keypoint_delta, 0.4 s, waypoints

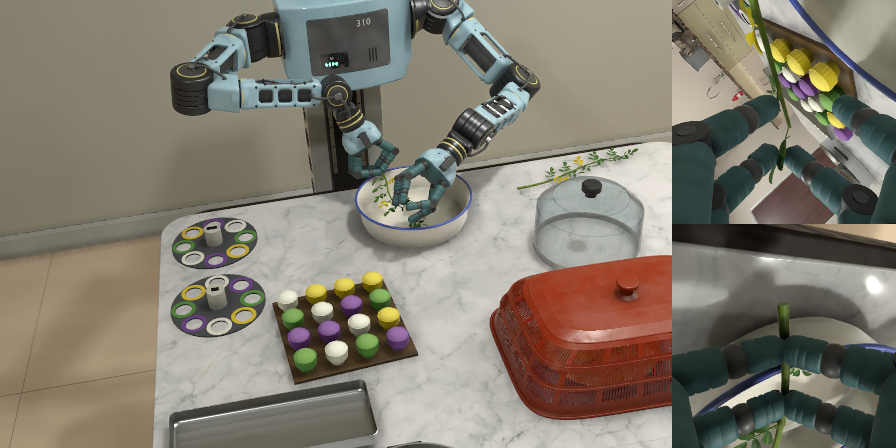R 18 970 1592, 40 91 -12, 87 -33 36, 0, tips 19 -6 109, 19 6 109, -19 6 109, -19 -6 109. L 58 902 1365, -69 37 -62, 63 73 -26, 31, tips 19 37 131, 19 -10 131, -19 -10 132, -19 7 130. Base. Camera 1786, -5 57 82, 100 9 0

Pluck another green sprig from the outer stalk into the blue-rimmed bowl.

R500502500496502498504499501t500506496i500489491m500490492r500511490 L496499503502489492503506501t500500500i500501500m500508497r500493497
